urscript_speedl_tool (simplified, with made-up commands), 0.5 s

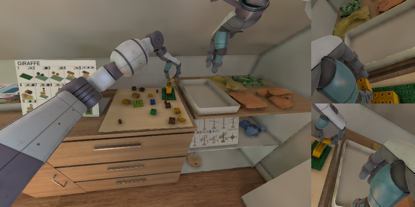R 229 122 423, 0 100 0, 21 0 98, 44, tips 21 26 154, 30 90 155, 5 90 154. L 110 280 670, 1 100 1, -94 1 -33, 25, tips 22 -35 153, 29 -81 154, 6 -81 154. Base. Camera 1254, 0 59 80, 100 0 0

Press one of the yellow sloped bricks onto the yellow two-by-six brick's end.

right: speedl(in_tool([0.000, 0.000, 0.000, 0.00, 0.00, 0.00]), a=5)
right: rq_move(161)
right: set_thumb([0.000, 0.000, 0.000])
right: set_index([0.000, 0.000, 0.000])
right: set_middle([0.000, 0.000, 0.000])
left: speedl(in_tool([-0.078, 0.001, 0.012, 0.02, 0.00, 0.65]), a=5)
left: rq_move(232)
left: set_thumb([0.000, 0.000, 0.000])
left: set_index([0.000, 0.000, 0.000])
left: set_middle([0.000, 0.000, 0.000])
set_base([0.000, 0.000, 0.000])
